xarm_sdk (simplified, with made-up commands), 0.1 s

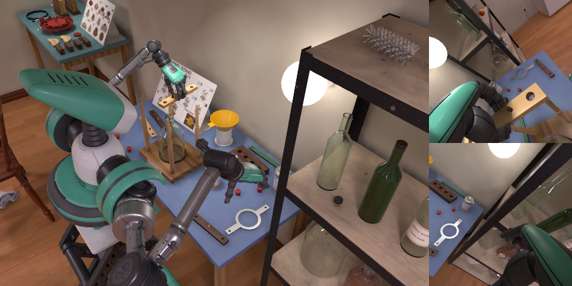R 297 -360 1222, 0 0 -100, 100 -1 0, 96, tips 15 -12 123, 21 106 124, 4 106 125, -13 107 122, -28 104 102. L 469 261 1156, 9 -1 -100, -19 98 -3, 27, tips 14 -27 124, 24 -69 125, 6 -69 125, -10 -42 56, -22 -42 51. Base. Camera -221 -877 2045, 47 59 -66, 79 -62 1
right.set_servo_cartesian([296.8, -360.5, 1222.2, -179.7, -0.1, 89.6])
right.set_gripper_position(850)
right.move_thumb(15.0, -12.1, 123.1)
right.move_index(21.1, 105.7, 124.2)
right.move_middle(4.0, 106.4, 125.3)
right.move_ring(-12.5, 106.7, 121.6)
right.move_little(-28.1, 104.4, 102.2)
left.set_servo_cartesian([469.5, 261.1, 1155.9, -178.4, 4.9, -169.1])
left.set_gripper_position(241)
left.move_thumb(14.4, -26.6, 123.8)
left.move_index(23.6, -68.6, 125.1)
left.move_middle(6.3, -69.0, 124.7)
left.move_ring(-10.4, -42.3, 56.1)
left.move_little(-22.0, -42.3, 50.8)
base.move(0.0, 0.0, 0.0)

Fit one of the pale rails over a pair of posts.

right.set_servo_cartesian([296.7, -360.3, 1222.2, -179.7, -0.1, 89.6])
right.move_thumb(14.9, -12.0, 123.1)
right.move_index(21.1, 105.6, 124.3)
right.move_ring(-12.6, 106.7, 121.6)
left.set_servo_cartesian([464.6, 234.9, 1129.6, -178.3, 5.4, -175.6])
left.set_gripper_position(111)
left.move_thumb(15.8, -41.2, 120.1)
left.move_index(22.6, -60.4, 123.2)
left.move_middle(5.9, -63.0, 122.8)
left.move_ring(-10.6, -42.5, 56.0)
left.move_little(-21.6, -42.3, 50.6)
base.move(-0.1, 0.0, 0.0)
